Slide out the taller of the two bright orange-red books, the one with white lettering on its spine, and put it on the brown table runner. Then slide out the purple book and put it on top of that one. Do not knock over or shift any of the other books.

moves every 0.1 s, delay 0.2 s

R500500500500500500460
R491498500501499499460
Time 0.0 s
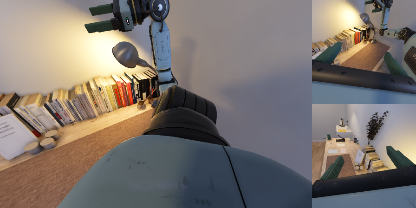C538 R447499354403514482478465591110e513565362 L395504228532522592592516464110e411552150

R477494499503498499460
R463490498506497498460
R453487497508496497467
R453487497508496497500
R459489497506496498500
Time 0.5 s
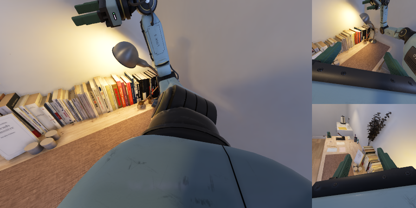C538 R432496353404519478472459587052e515553365 L395504228532522592592516464110e411552150

R463490498505496498500
R463490500506497498500e529417490
R461489501506497499500e510417483
R455490498507497498500e486429481
R449493500508498498500e468446483
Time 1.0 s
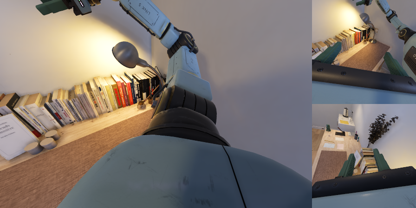C538 R411491353407527475464451580047e526514362 L395504228532522592592516464110e411552150

R447501502508500500500e460465487
R454516508506504502500
R467531514505509504500
R487542519503514507500
R504547518500515508500
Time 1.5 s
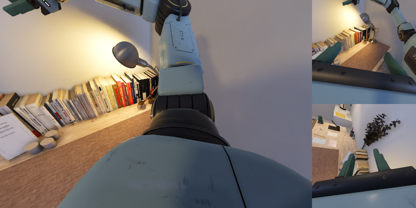C538 R387496356406529483468441574047e512497357 L395504228532522592592516464110e411552150

R515546516498514508500
R519545515497514508500
R522545517497514508500e504468478
R524545520496515508500
R525546523496516508500
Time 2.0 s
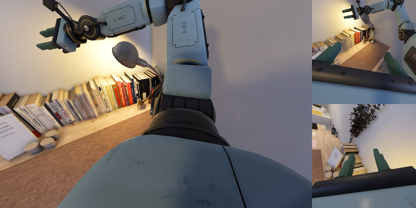C538 R395520365401515508498441580047e519488351 L395504229533522592592516464110e411552151

R525545524496516508500
R525543523495516508500
R526541524493516509500
R526538525492516509500
R525536526492515508500e501530517
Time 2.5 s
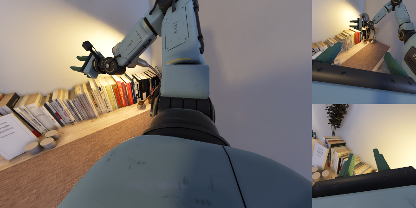C538 R409544377407502536531451581047e516493354 L395504228532522592592516464110e411552150

R524533526492515507500e502529515
R524531527491515508500e503528513
R524528527490514508500e506528511
R524527527489514508500e507526509
R524525527489514508500
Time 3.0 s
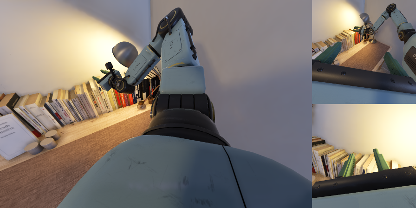C538 R422562391421497561559470575047e518509362 L395504228532522592592516464110e411552150

R524526527489514507500
R523525527490514507500
R523525526490513507500
R519520520492511506500
R513513514494508504500
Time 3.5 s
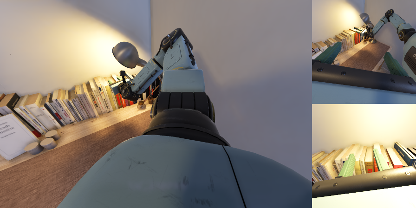C538 R434574404437501578578491563047e521519365 L395505228532522592592516464110e411552150

R506507507497504502500
hold
R500500500
hold
R499501502
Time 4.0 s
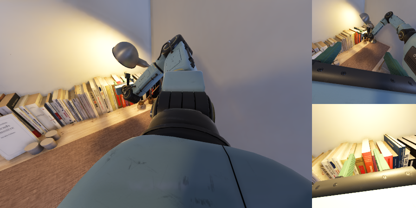C538 R439579409445503583583500555047e522524365 L395504228532522592592516464110e411552150

R495503510
R491505519
R486505526499500500500
R482503530
R480502532
R481502531
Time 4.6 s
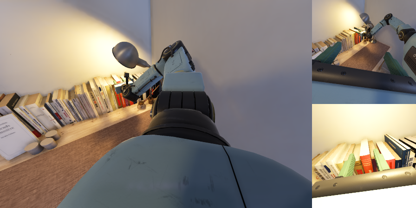C538 R435581417445504583583500555047e522531366 L395504228532522592592516464110e411552150

R484502525
R488501518
R494500509
R498500502
hold
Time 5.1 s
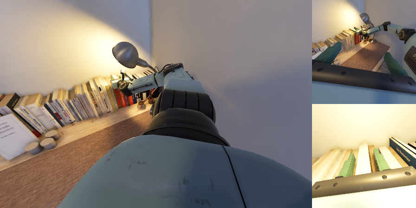C538 R426582431445504583583500555047e522550365 L395504228532522592592516464110e411552150

R500500499500500500460
R500500500500500500460
R500500500500500500460
R500500500500500500469
hold
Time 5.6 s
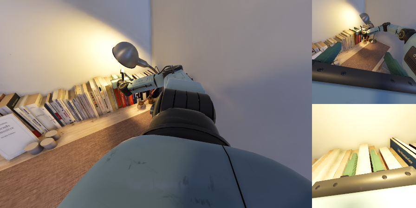C538 R425582432445504583583500555028e521551365 L395504228532522592592516464110e411552150

hold
R501500498
R507499489
R514498478
R519497469
R522495465
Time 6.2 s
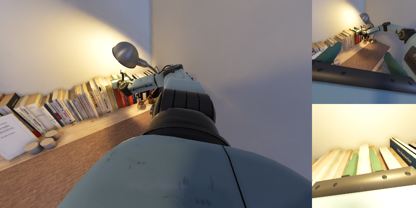C538 R427582430445504583583500555028e522549365 L395505228532522592592516464110e411552150

R523492464
R523488464
R523487464
R522487465
R520489469
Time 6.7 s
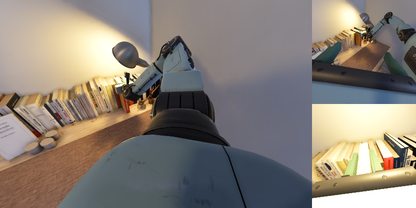C538 R440580409445506583583500555028e520520365 L395504229532522592592516464110e411552150

R517491475
R509494486
hold
hold
hold
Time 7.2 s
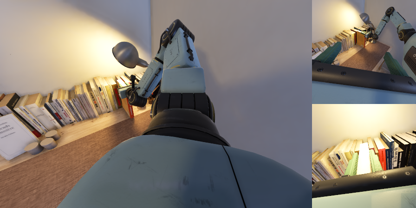C538 R449578397445506583583500555028e520513363 L395504228532522592592516464110e411552150

R500497499
hold
R504498496502496500500
R511498490503491499500
R518499484504487498500
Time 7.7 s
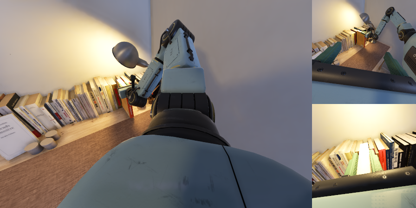C538 R448577397445505583583500555028e520513363 L395504228532522592592516464110e411552150

R522498480505484497500
R524499479505482497500
R525499478505482497500
R525499478506482497500
R525499477506482498500e491495498
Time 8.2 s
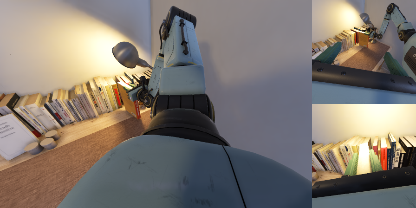C538 R459577387423503564563493577028e518502359 L395504228532522592592516464110e411552150

R525499478506482498500
R525500478506482497500
R525500477507483497500
R524501474507483497500
R515507470511488497500e510510504
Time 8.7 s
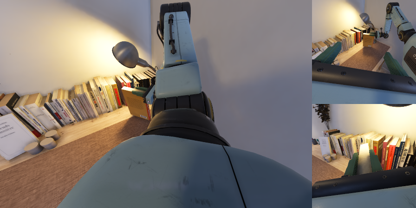C538 R471577376407503537536484592028e515500358 L395504228532522592592516464110e411552150

R502515466517495497500e516517507
R494519463519499498500
R492521463519500497500
R492521465519500497500
R493523466519499495500
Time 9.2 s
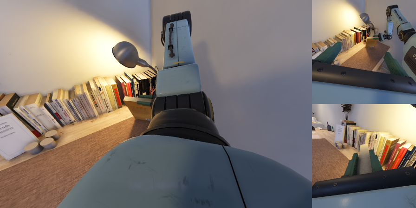C538 R476584357403503522519458589028e520511362 L395504228532522592592516464110e411552150

R493524468519499495500
R493525469519500495500
R494526471518500495500
R494528473518500495500
R495530475519500495500
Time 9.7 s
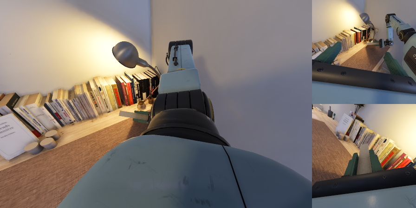C538 R473594341403502523515431570028e526528365 L395504228532522592592516464110e411552150

R495532477519501496500
R496533479519501496500
R496534482519500496500
R497529486516500496500
R498522490512500498540
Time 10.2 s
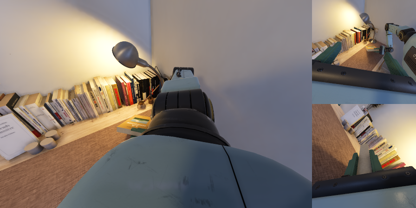C538 R470611328403501524509410542028e531553363 L395504228532522592592516464110e411552150

R499513495507500498540
R500505498502500499540
R500501500500500500540
R500500500500500500540
R500499500500500500533
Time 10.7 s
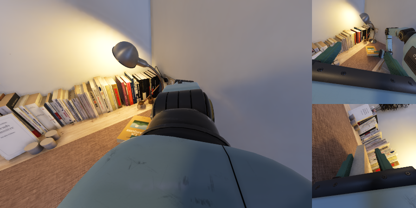C538 R469622323403501524505403525069e533565359 L395504228532522592592516464110e411552150

hold
hold
hold
hold
R501502502495500501500
R501505504489500502500
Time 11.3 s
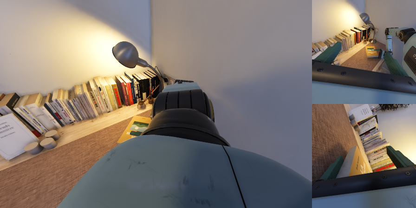C538 R469622323403501524505403524110e533565359 L395504228532522592592516464110e411552150

R502506506485500503500
R501505507482500504500
R501505504481500504500
R500506500481500503500
R500506498481500503500
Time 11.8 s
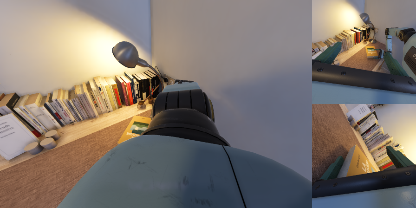C538 R470624326403501523509411544109e533565359 L395504228532522592592516464110e411552150

R500505498481500503500
R500497498482502504500
R499486500484505505460
R498471506486509507460
R497461516488512508460
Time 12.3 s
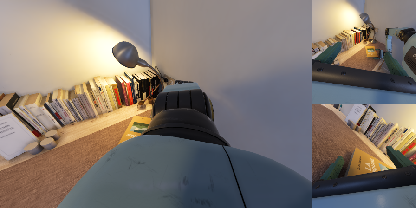C538 R470624325403503525517434573110e533565359 L395504228532522592592516464110e411552150

R493465532490512507460
R488474546491512506460
R486480552491512506466
R486482553491512507500
R487482553491512507500
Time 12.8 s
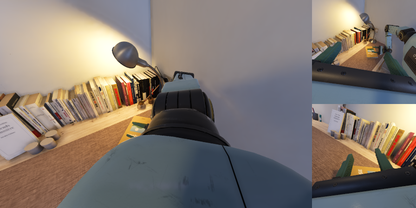C538 R466608341411498545540454579041e530551364 L395504228532522592592516464110e411552150

R487482553491512506500
R487482552491512506500
R487482552490512506500
R487483552490512506500
R487483553491512506500
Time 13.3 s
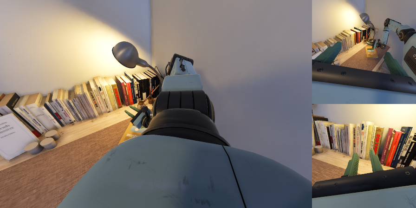C538 R459600367422497562560471575029e526538366 L395504228532522592592516464110e411552150

R487483553491512506500
R488483552491511506500
R487483551491511506500
R486484549492510505500
R485487540495506503500
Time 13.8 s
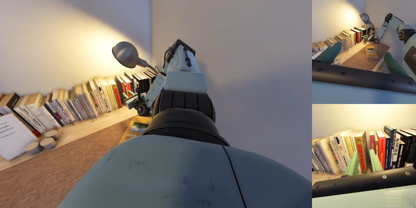C538 R452590395437501578577491563029e525527365 L395504228532522592592516464110e411552150

R486491528
R491496514
hold
hold
hold
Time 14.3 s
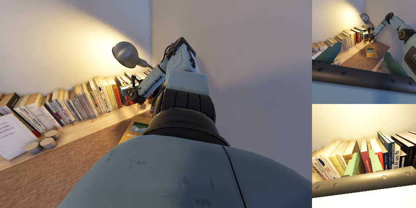C538 R445584414445504583583500555029e525526365 L395504228532522592592516464110e411552150

R500501500
R499501501
R496500506
R491500513
R487500519
R485500522
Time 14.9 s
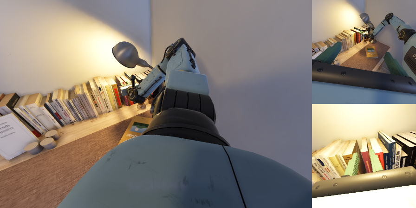C538 R443585416444504583583500556029e525528366 L395504228532522592592516464110e411552150

R484501522
R484501521
R483501521
R483502521
R486503517
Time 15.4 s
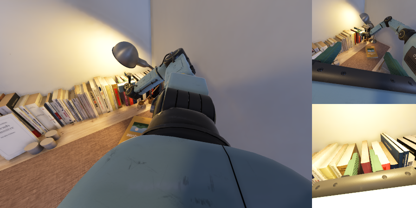C538 R435585427444504583583500556029e523540366 L395504228532522592592516464110e411552150

R490503512
R494501507
hold
hold
R501500500500501500471
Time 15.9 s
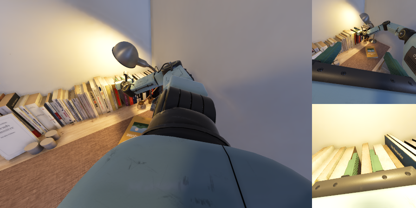C538 R429586434444504583583500556029e521548366 L395504228532522592592516464110e411552150

hold
R500500499
hold
R501500498
R506499490
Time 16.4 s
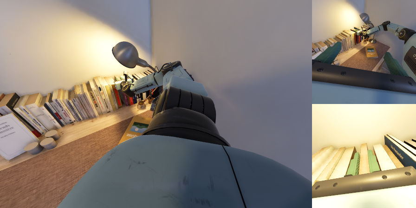C538 R429586434445504583583500555020e521548366 L395504228532522592592516464110e411552150

R513498480
R519496470
R522495465
R524492464
R524489465
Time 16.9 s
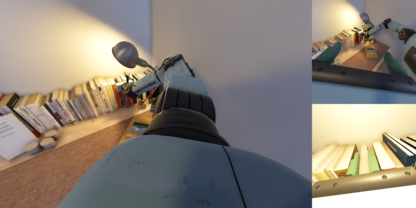C538 R434586426445505583583500555020e523539366 L395504228532522592592516464110e411552150

R524488465
R523489465501499501500
R521492468
R517494474
R510496485
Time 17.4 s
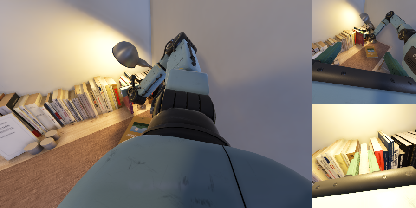C538 R449582405444506583583500556020e525519364 L395504229532522592592516464110e411552150

hold
R500498499
hold
R501497498
R506492491501495499500
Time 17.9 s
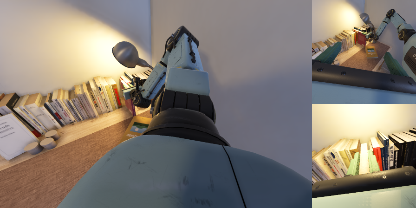C538 R452581400445504583583500556020e526517363 L395504228532522592592516464110e411552150

R512486482502489498500
R517485474503485496500
R520488469503484496500
R521494468503483496500
R521497469504482497500
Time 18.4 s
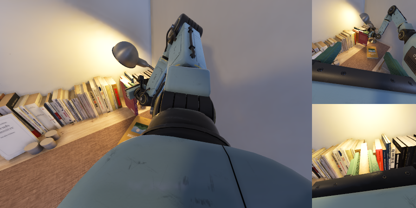C538 R458575391431502572572495569020e525504359 L395504228532522592592516464110e411552150

R521500470505482497500
R521501470506483497500
R521501469506482497500
R521501469505482498500
R520502468507483498500e493506504
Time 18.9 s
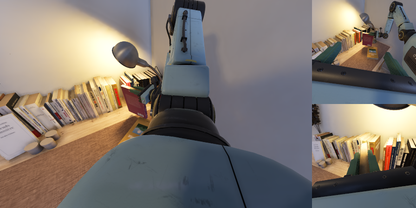C538 R468575376413504549548487587020e524498356 L395504228532522592592516464110e411552150

R517505467509485497500
R507511466513491496500
R497516466517497496500
R492519466519500497500
R491520467519500496500
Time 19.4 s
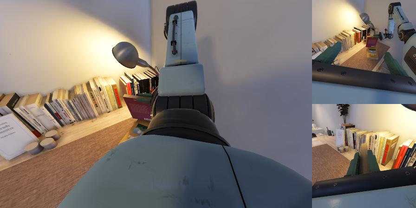C538 R477578358403506524522473594020e521502358 L395504229532522592592516464110e411552150

R492521469519500495500
R493521470518499496500
R494522471517499496500
R494524473517500496500
R494526475518500496500
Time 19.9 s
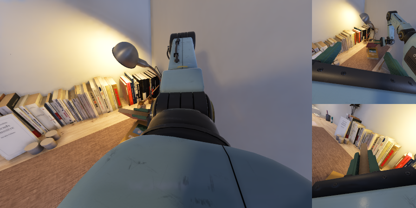C538 R473588341403504526518440578020e526521364 L395504228532522592592516464110e411552150

R494527477518500496500
R495529478517500496500
R496530480517499496500
R496532482518499496500
R496533485518500497500
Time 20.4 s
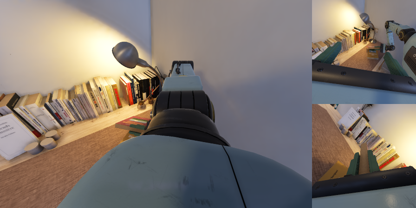C538 R470602327404503527512416552020e530547364 L395504228532522592592516464110e411552150

R497533487517500497500
R497532489516500497500
R498526492513500497500
R499518495509500498540
R499509498504500500540
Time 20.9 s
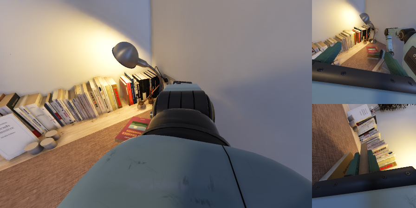C538 R468622318404501526504402518020e531570357 L395504228532522592592516464110e411552150

R500503500501500501540
R500501500500500500540
R499506500499500500534
R499501501500500500500
R500503501500500501494
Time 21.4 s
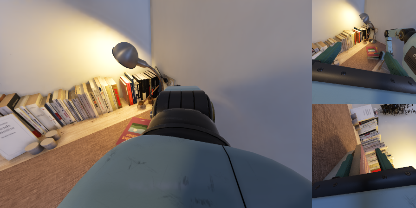C538 R467623318404501527502401511063e531570357 L395505228532522592592516464110e411552151

hold
hold
hold
hold
R499502499
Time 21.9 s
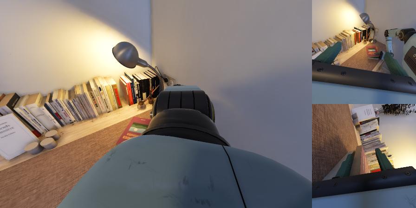C538 R468623318404502526501401511057e531571357 L395504228532522592592516464110e411552150

R498504496
R497504493
R497504490499500500500
R497503489
R498503490
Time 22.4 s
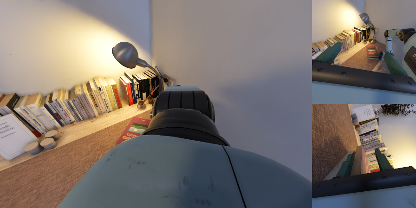C538 R467623317404501527502401510055e531572356 L395504228532522592592516464110e411552150

hold
R500503496
hold
R500503498498500501503
hold
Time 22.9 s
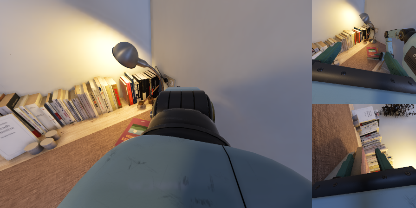C538 R466623314404502527501401510055e531574355 L395504228532522592592516464110e411552150

R500500500498500501503
R499497500498500501503
R499497499
R499498497
R499499494
R498499493
